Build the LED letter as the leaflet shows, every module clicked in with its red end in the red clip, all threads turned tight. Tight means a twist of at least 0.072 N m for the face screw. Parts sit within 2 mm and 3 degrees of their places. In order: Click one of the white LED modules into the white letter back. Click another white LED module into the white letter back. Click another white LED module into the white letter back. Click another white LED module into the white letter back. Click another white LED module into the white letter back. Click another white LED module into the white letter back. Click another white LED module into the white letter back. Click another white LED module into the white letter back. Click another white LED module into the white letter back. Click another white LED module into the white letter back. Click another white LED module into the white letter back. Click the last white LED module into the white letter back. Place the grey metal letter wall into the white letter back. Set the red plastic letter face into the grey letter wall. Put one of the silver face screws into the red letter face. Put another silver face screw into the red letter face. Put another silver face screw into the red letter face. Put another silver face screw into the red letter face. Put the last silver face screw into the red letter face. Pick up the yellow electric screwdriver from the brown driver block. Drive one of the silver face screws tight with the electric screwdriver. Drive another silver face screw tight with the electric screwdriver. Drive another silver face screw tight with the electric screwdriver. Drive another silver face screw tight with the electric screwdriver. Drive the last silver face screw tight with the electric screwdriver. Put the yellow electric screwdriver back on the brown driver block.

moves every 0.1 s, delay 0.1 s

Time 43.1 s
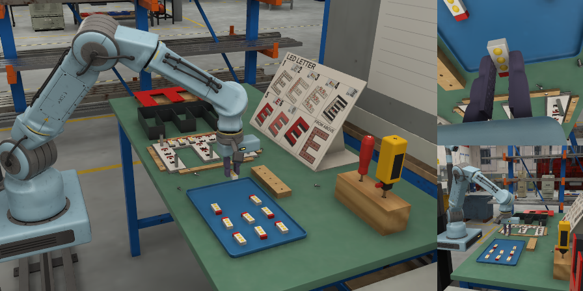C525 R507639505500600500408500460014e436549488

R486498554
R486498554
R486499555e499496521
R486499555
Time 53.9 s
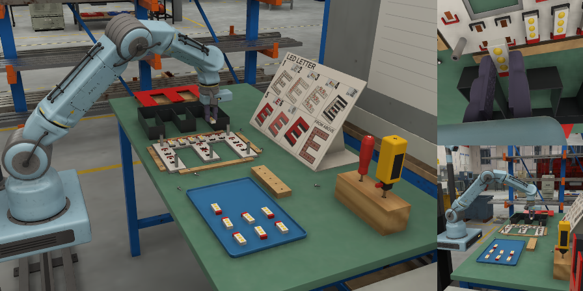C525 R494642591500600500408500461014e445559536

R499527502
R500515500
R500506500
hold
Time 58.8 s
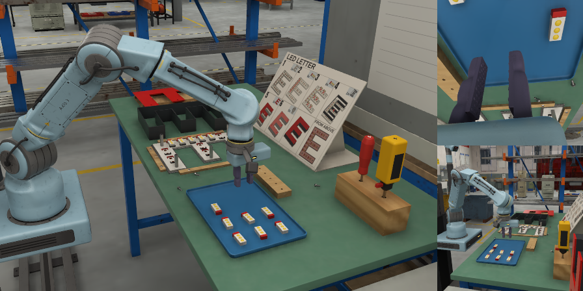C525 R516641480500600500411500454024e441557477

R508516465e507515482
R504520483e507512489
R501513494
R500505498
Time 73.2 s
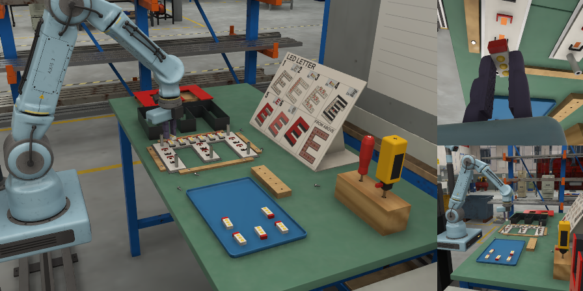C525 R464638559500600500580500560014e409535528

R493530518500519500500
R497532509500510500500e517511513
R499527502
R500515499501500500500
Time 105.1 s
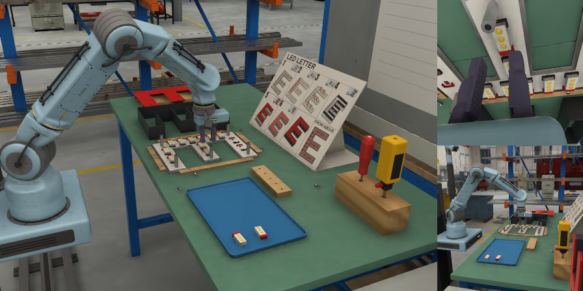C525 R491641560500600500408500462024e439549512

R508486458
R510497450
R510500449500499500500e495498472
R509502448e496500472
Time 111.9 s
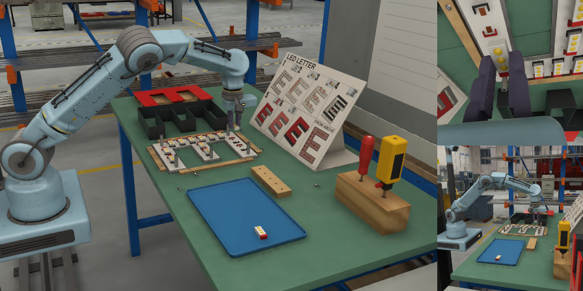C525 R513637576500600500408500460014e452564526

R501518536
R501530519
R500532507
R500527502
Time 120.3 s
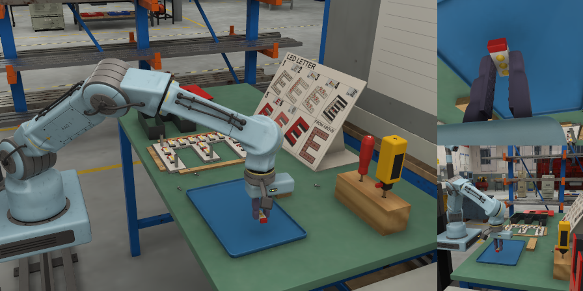C525 R524641463501600500401501485014e446567468

R499489549500536500500e502481538
R500496552500539500500
R499498552501539500500
R499499554501540500500
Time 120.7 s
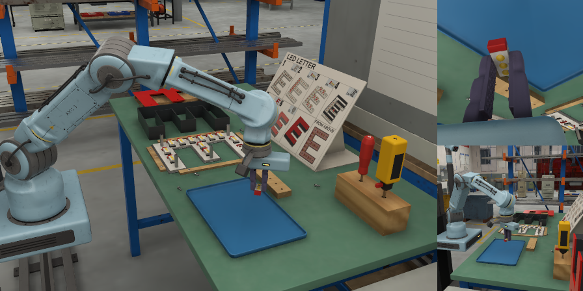C525 R524639483500600500406500535014e447560484

R500499556501542500500
R500498556500542500500
R499498554500541501500
R499499556501542501500
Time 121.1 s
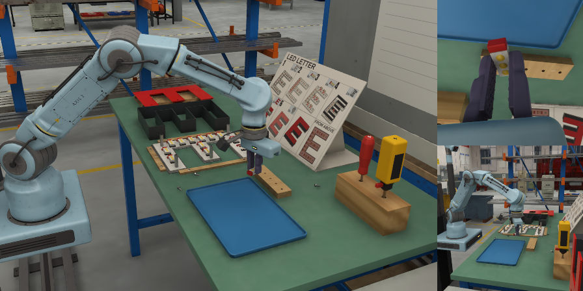C525 R524638507500600500444500583014e448557500

R499499556501543500500
R499499555500542500500
R499498555500542500500
R500499556501542500500
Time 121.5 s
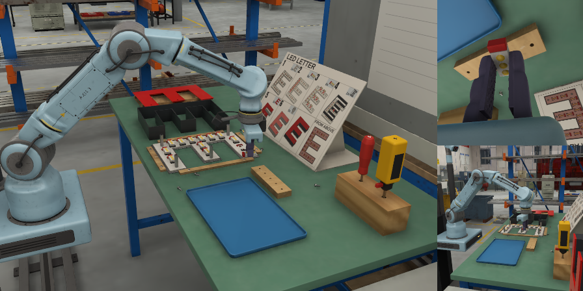C525 R524638531500600500505500600014e448558517

R500499555501542500500
R500499555501542501500
R499499555501541500500
R499500554501541500500
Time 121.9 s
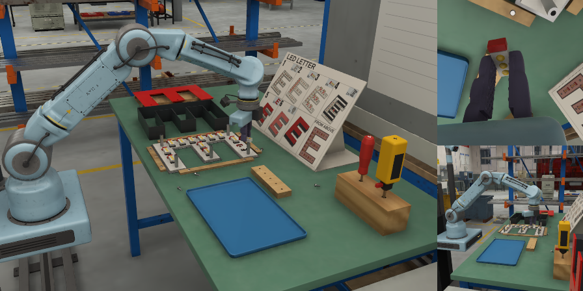C525 R524637556500600500564500577014e448562534

R500502552500540500500
R500515540500531500500
R500529524501518500500
R500533510501508500500
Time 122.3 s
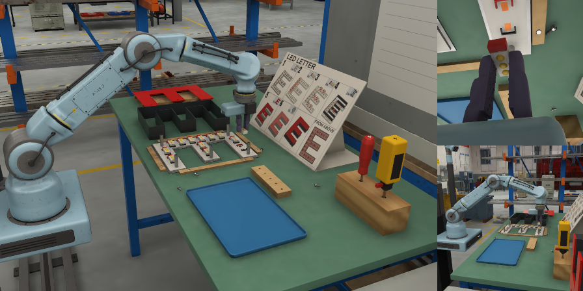C525 R524643573500600500591500541014e449570546

R500529503
R500518500
R501507499500500500500
hold
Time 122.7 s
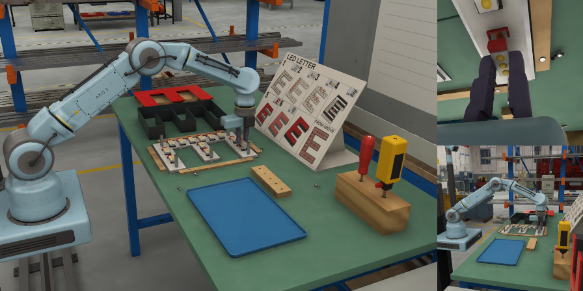C525 R524652574500600500592500539014e451573548

hold
R500503499500501501500
R499506499
R500506499500501501500e504502496
R500503500e503502497
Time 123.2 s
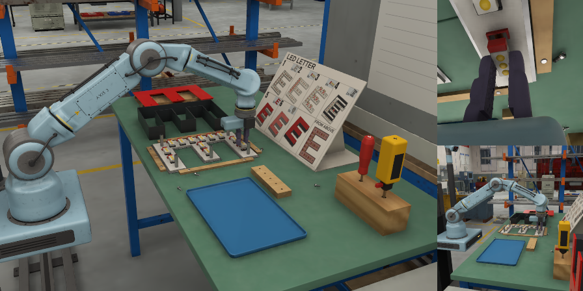C525 R523653574499600500592501538014e452574547

R500503500
R499504501
R500505500
R500507500
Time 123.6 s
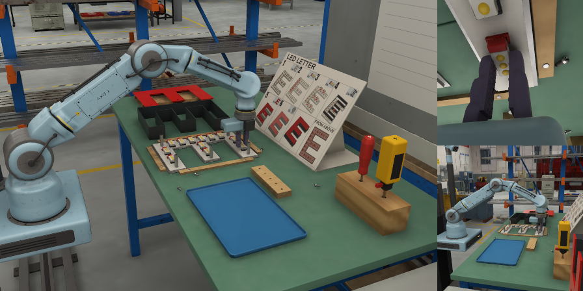C525 R523655574499600500593501538014e452574547

R500508500
R500508500
R500509500
hold
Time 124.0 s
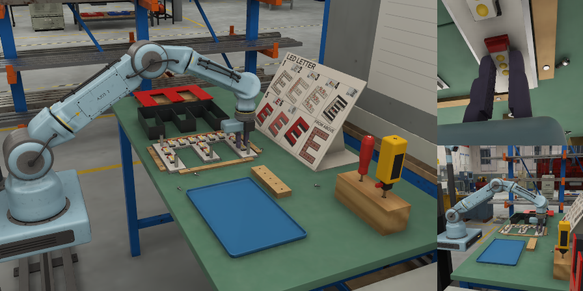C525 R523655574499600500593501538014e452575547

hold
R500506500
R500503500500500500510
R500503500500500500504
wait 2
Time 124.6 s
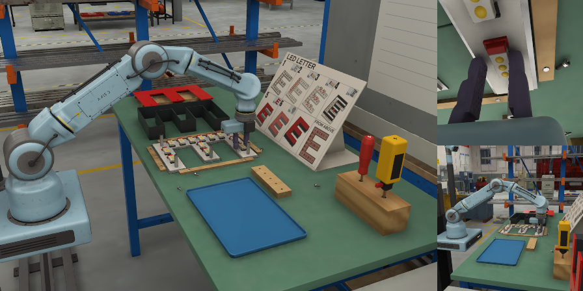C525 R524656574499600500593501538018e452575547

hold
hold
R500489500
R501478500
R501467500
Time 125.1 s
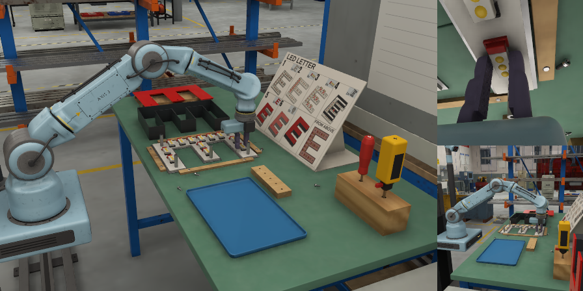C525 R524653574499600500593501538018e451573547

R500463500
R499467500
R500476500
R501489500
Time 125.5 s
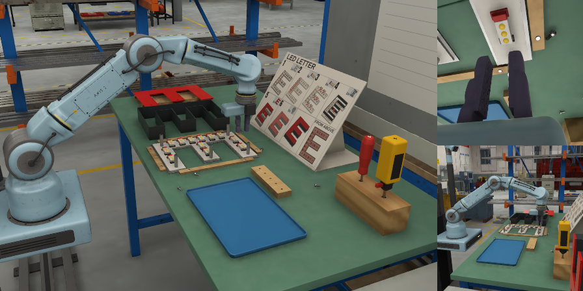C525 R524639574499600500593501538018e449569546

hold
hold
hold
B500504500
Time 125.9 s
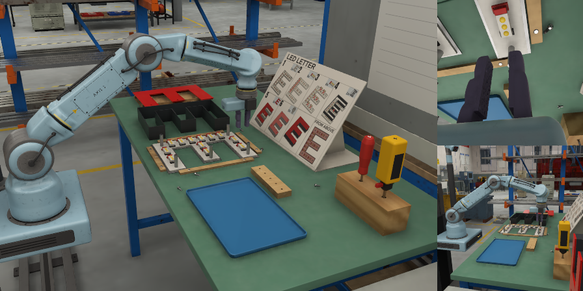C525 R524637574499600500593501538018e449569546

B500512500
B500523500
B500535500
B500546500
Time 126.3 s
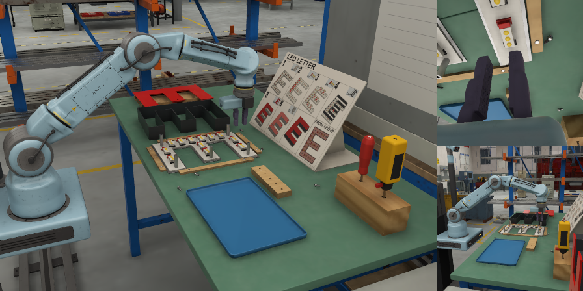C525 R519637584499600500593501538018e446569554

B500555500
B500559501
B500562501
B500561500
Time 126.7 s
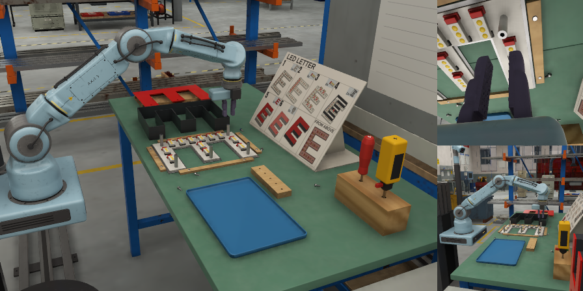C525 R510637606499600500593501538018e436569578

B500559500
B500553500
B500546500
B500537500
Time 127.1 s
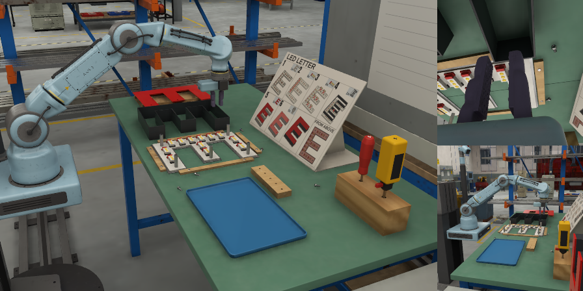C525 R500637629499600500593501538018e426569600

B500526501
B500514500
hold
hold
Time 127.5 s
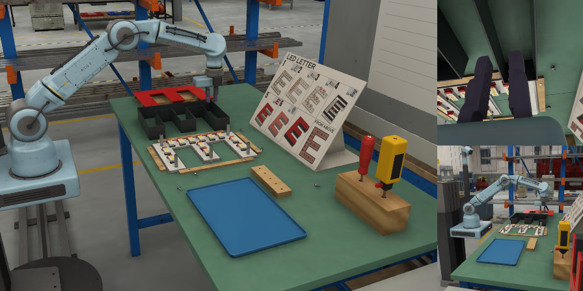C525 R498637634499600500593501538018e423569606

hold
hold
hold
R495500499500489500540
R489501498500476500540
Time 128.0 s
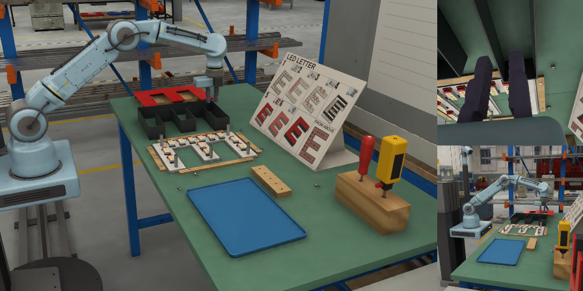C525 R498637634499600500592501540018e423568605

R484500497500466499540
R482501497500458499540
R481501497499456500533
R480501497499455500500
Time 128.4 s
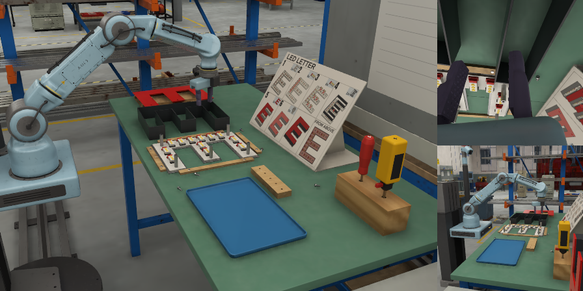C525 R491637633500600500558500582060e419561601

R479501497500455500500
R480501496500456500500
R481501497499455500500
R480501497499454500500
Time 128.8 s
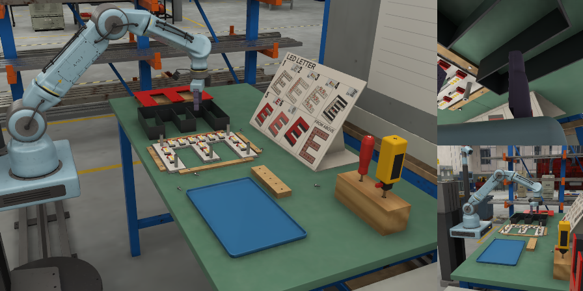C525 R483638631500600499494501600072e415555595

R479501497500455500500
R480501497500456500500
R480501497500455500500
R480501497500455500500
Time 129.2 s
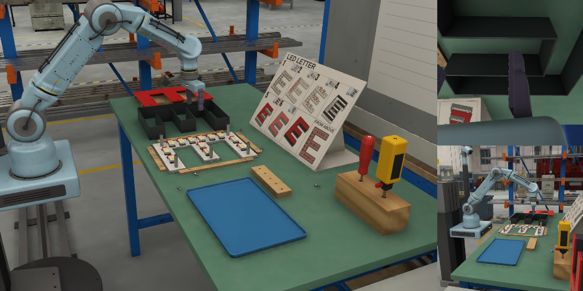C525 R474638630500600499432500573072e412551589

R480502496500456500500e495493483
R480501496500455500500e496493483
R480501497500455500500e495493485
R481501497500457500500e495494487
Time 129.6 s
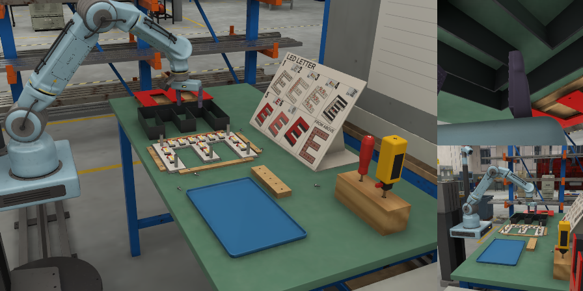C525 R465639629500600500401500514072e410547582

R484501497500464500500e496496489
R488501498500474500500e497497492
R494501499500486500500
hold
